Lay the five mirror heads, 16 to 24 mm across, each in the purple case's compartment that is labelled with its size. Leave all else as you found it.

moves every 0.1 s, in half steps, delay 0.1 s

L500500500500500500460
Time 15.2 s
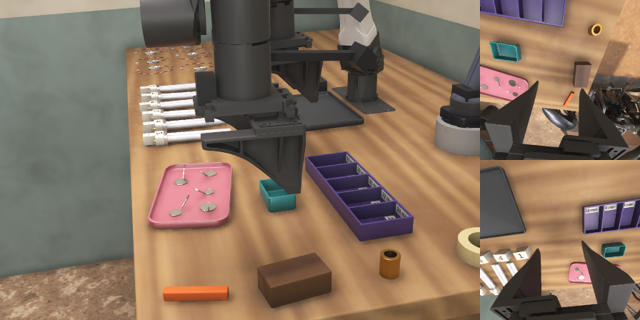C524 R519566465500600499520500402075 L505566390500600500521500402075

R499500510 L490502513500494502460
R495500526 L475506533497484504460
R489500549 L454510560495472507500
R484498573 L436514584493460509500
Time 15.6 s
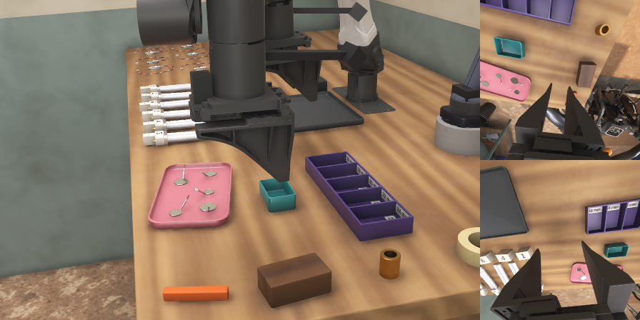C524 R518566470500600501520501402075 L501567396498600499529500404029

R480500592 L424518601492452511500
R476500606 L419520606492450511500
R476500608 L420520604492452511500
R476500604 L425520597492454511500
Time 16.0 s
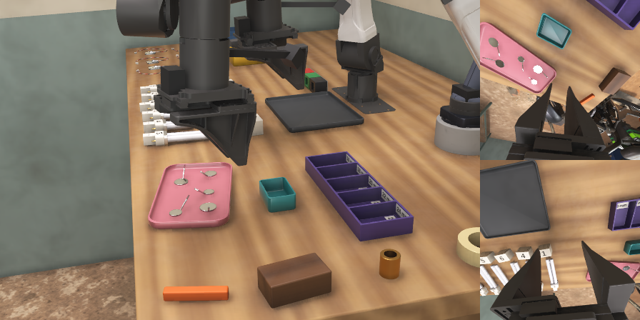C524 R513566491500600500520500402075 L485571417491599492560499420029

R483500586 L439526581493458509500
R488500563 L453534562495466507500
R493500537 L470538540496476503500
L485536520498488502500
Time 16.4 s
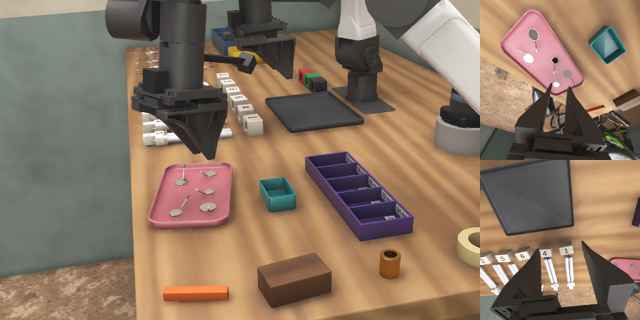C524 R511566502500600500520500402075 L477576428489598487574500433029

L495526507
L498518502500498500500
hold
hold
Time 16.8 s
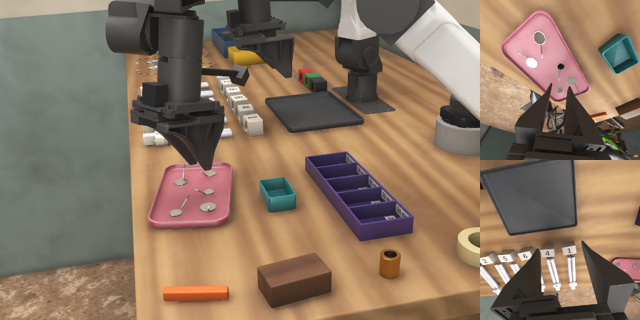C524 R511566502500600500519500402075 L477580429489598487576500435029

hold
L496522497500498502490
L494542497502496502500
L494546499
L496540499502498502500
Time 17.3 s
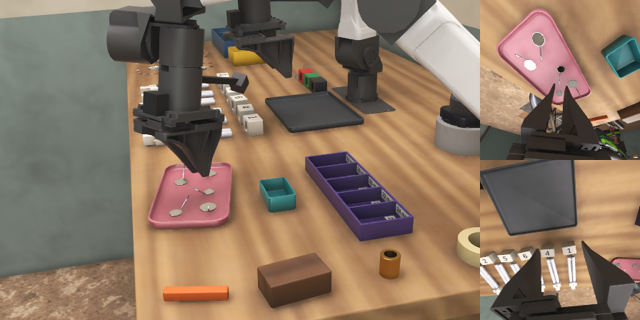C524 R511566502500600500519500402075 L476585429488598487577501436019

L498530498
L498522498
L498510500
hold
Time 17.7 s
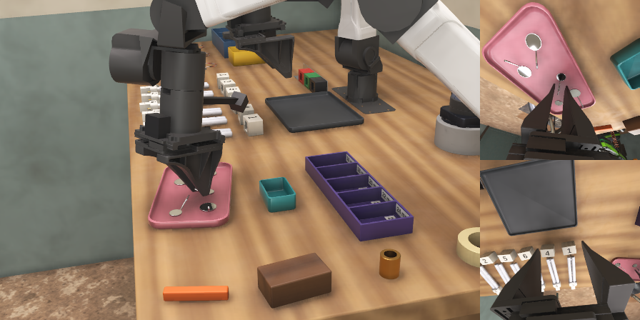C524 R511566502500600500519500402075 L476590428487598487577501436019

hold
L500502500500500500481
hold
L500500500
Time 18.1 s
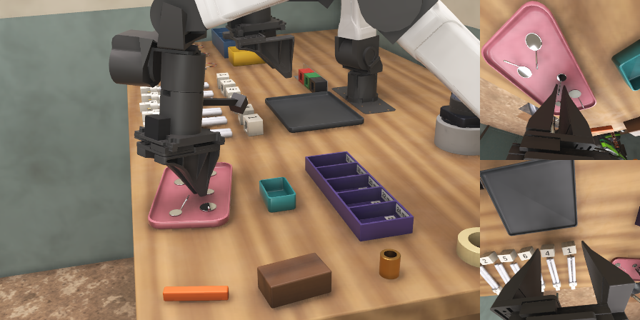C524 R511566502500600500519500402075 L476590428487598487577501436002

hold
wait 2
L502474500
L508446503500506500500
L531428510500518500500
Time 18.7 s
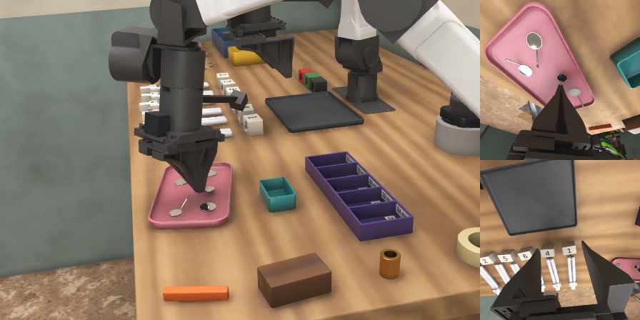C524 R511566502500600500519500402075 L476586429487598487576502435001

L558428520500530500500
L588448534500538500500
L608474540500540500500
L620490542498540500500
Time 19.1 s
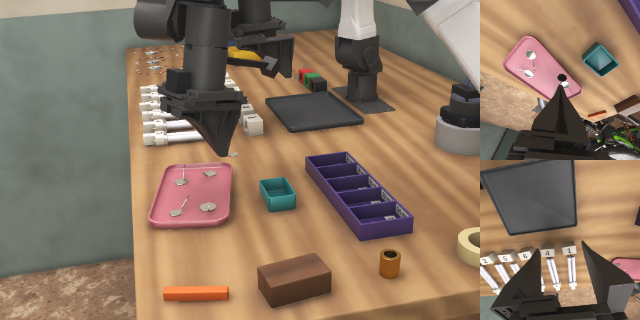C524 R511566502500600500519500402075 L493576435484598491557501418001

L620496542498540502500
L617498544498538500500
L614500541500538500500
L597510533498532500500
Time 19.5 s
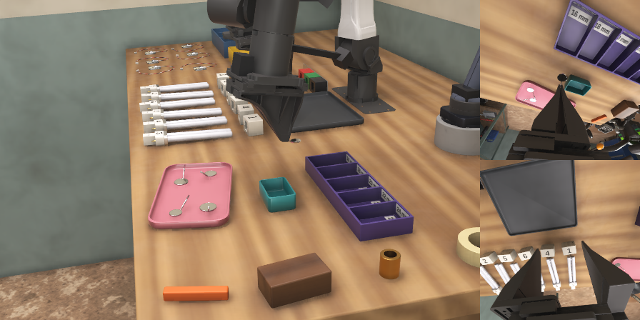C524 R511566502500600500519500402075 L513575442482598494538501408001

L577522524498528500500
L548530516500518500500
L525530509
L510522503
